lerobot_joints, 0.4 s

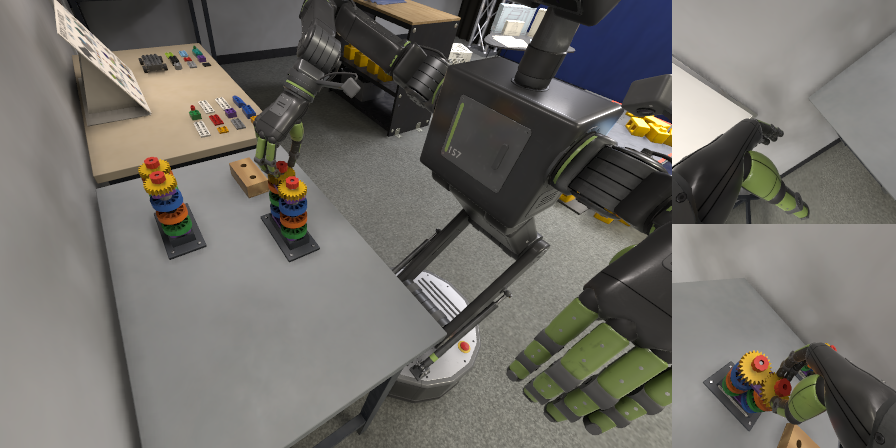R joints 130 56 -116 123 -99 62 -125, 451 -188 181, 1 -2 -100, 97 25 0, 28, tips 15 25 124, 23 68 125, 6 69 125, -10 41 64, -21 39 59. L joints 117 71 -74 112 90 -97 40, 417 325 310, 0 0 -100, -100 0 0, 96, tips 15 12 123, 21 -106 124, 4 -106 125, -13 -107 122, -28 -104 102. Torso joints 337. Base. Camera 669 310 565, -42 -57 -71, -84 53 7
{"right_j1.pos": 129.9, "right_j2.pos": 56.0, "right_j3.pos": -116.2, "right_j4.pos": 122.9, "right_j5.pos": -98.6, "right_j6.pos": 62.2, "right_j7.pos": -124.6, "right_grip.pos": 29, "right_thumb_x.pos": 15.1, "right_thumb_y.pos": 25.4, "right_thumb_z.pos": 124.2, "right_index_x.pos": 23.3, "right_index_y.pos": 68.4, "right_index_z.pos": 125.0, "right_middle_x.pos": 6.1, "right_middle_y.pos": 68.6, "right_middle_z.pos": 125.0, "right_ring_x.pos": -10.2, "right_ring_y.pos": 40.7, "right_ring_z.pos": 64.3, "right_little_x.pos": -21.3, "right_little_y.pos": 39.2, "right_little_z.pos": 59.2, "left_j1.pos": 117.0, "left_j2.pos": 71.0, "left_j3.pos": -74.2, "left_j4.pos": 111.6, "left_j5.pos": 89.5, "left_j6.pos": -97.1, "left_j7.pos": 40.2, "left_grip.pos": 100, "left_thumb_x.pos": 15.1, "left_thumb_y.pos": 12.0, "left_thumb_z.pos": 123.1, "left_index_x.pos": 21.1, "left_index_y.pos": -105.6, "left_index_z.pos": 124.2, "left_middle_x.pos": 4.0, "left_middle_y.pos": -106.2, "left_middle_z.pos": 125.3, "left_ring_x.pos": -12.5, "left_ring_y.pos": -106.9, "left_ring_z.pos": 121.5, "left_little_x.pos": -28.1, "left_little_y.pos": -104.4, "left_little_z.pos": 102.2, "t1.pos": 337.4, "forward.pos": 0.0, "left.pos": 0.0, "turn_left.pos": 0.0}

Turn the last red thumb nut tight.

{"right_j1.pos": 125.0, "right_j2.pos": 61.0, "right_j3.pos": -112.4, "right_j4.pos": 116.9, "right_j5.pos": -82.7, "right_j6.pos": 54.7, "right_j7.pos": -162.1, "right_grip.pos": 29, "right_thumb_x.pos": 15.2, "right_thumb_y.pos": 25.4, "right_thumb_z.pos": 124.2, "right_index_x.pos": 23.3, "right_index_y.pos": 68.5, "right_index_z.pos": 124.9, "right_middle_x.pos": 6.2, "right_middle_y.pos": 68.6, "right_middle_z.pos": 125.0, "right_ring_x.pos": -10.2, "right_ring_y.pos": 40.7, "right_ring_z.pos": 66.0, "right_little_x.pos": -21.3, "right_little_y.pos": 39.3, "right_little_z.pos": 58.5, "left_j1.pos": 117.0, "left_j2.pos": 71.0, "left_j3.pos": -74.2, "left_j4.pos": 111.6, "left_j5.pos": 89.5, "left_j6.pos": -97.1, "left_j7.pos": 40.2, "left_grip.pos": 100, "left_thumb_x.pos": 15.1, "left_thumb_y.pos": 12.0, "left_thumb_z.pos": 123.1, "left_index_x.pos": 21.1, "left_index_y.pos": -105.6, "left_index_z.pos": 124.2, "left_middle_x.pos": 4.0, "left_middle_y.pos": -106.2, "left_middle_z.pos": 125.3, "left_ring_x.pos": -12.5, "left_ring_y.pos": -106.9, "left_ring_z.pos": 121.5, "left_little_x.pos": -28.1, "left_little_y.pos": -104.4, "left_little_z.pos": 102.2, "t1.pos": 337.4, "forward.pos": -0.1, "left.pos": -0.2, "turn_left.pos": 0.0}
